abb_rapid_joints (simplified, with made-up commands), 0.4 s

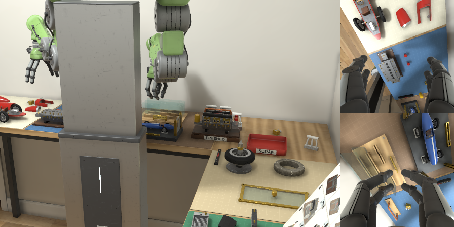R joints -18 -3 60 50 129 136 -6, 513 -54 134, 0 0 -100, -90 44 1, 17, tips 18 -16 146, 18 17 146, -18 17 147, -18 -17 146. L joints 38 11 68 29 127 139 -117, 481 507 208, 0 0 -100, 90 -44 0, 126, tips 18 74 147, 18 -74 147, -18 -74 147, -18 74 147. Torso joints 778. Base. Camera -1383 -445 733, 93 16 -34, 17 -99 0
T_ROB_R: MoveAbsJ [-18.1,-3.2,60.3,49.5,129.5,135.7,-6.3], v10, fine, tool0;
T_ROB_R: g_MoveTo 17.3;
T_ROB_R: Set_thumb [18.5,-16.4,146.1];
T_ROB_R: Set_index [18.4,16.9,146.2];
T_ROB_R: Set_middle [-18.4,16.9,146.5];
T_ROB_R: Set_ring [-18.4,-16.6,146.4];
T_ROB_L: MoveAbsJ [37.9,10.7,68.1,29.4,127.4,138.6,-116.9], v10, fine, tool0;
T_ROB_L: g_MoveTo 126.1;
T_ROB_L: Set_thumb [18.4,74.0,146.6];
T_ROB_L: Set_index [18.4,-74.1,146.5];
T_ROB_L: Set_middle [-18.4,-74.1,146.5];
T_ROB_L: Set_ring [-18.4,74.1,146.5];
Set_torso [778.3];
Set_base [0.0,0.0,0.0];

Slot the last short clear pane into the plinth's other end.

T_ROB_R: MoveAbsJ [-20.4,8.8,53.8,40.9,133.0,129.9,-16.8], v150, fine, tool0;
T_ROB_R: g_MoveTo 17.4;
T_ROB_R: Set_index [18.4,17.0,146.2];
T_ROB_R: Set_middle [-18.4,17.0,146.5];
T_ROB_R: Set_ring [-18.4,-16.8,146.4];
T_ROB_L: MoveAbsJ [37.9,10.7,68.2,29.4,127.3,138.6,-116.9], v10, fine, tool0;
Set_base [0.1,0.0,0.0];
